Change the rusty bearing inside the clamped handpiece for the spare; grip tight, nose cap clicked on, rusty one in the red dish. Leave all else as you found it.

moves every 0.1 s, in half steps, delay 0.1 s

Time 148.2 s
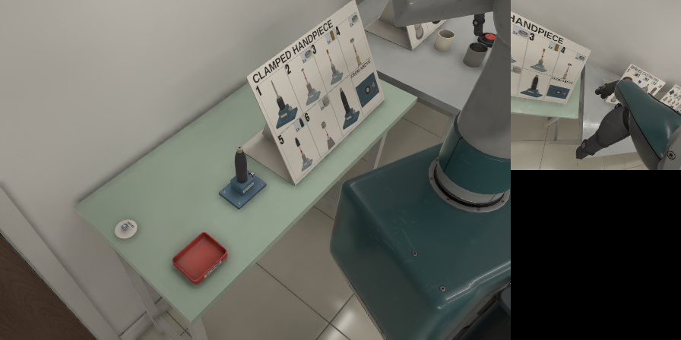C551 R605630458500600500460500592096t515488623i524605624m506606625r490539567l478539559e660617377

B463550500
B466546500
B473537500
B481526500
B490513500
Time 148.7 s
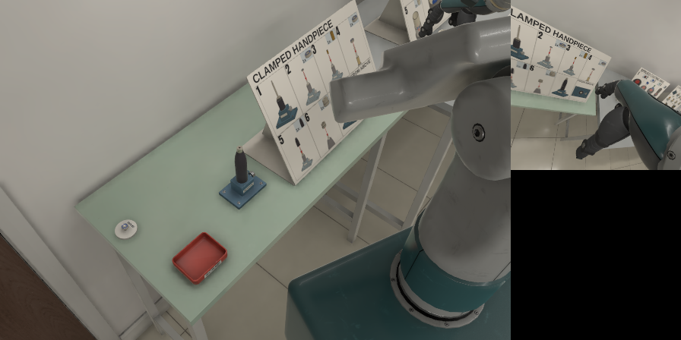C551 R590630432500600500460500592096t515488623i524605624m506606625r490540567l479539559e645618352

hold
hold
hold
hold
hold
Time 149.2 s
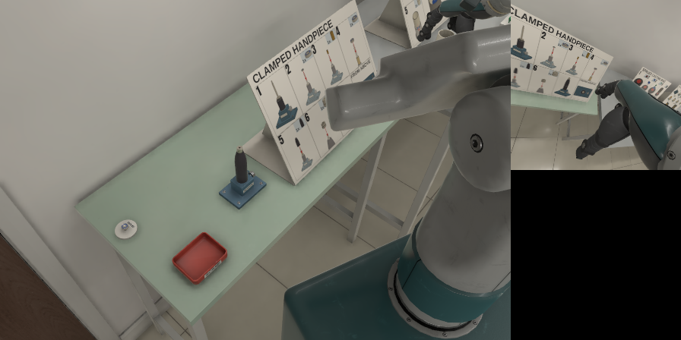C551 R590631431500600500460500592096t515488623i524605624m506606625r490540567l479539559e643618348

hold
hold
hold
hold
hold
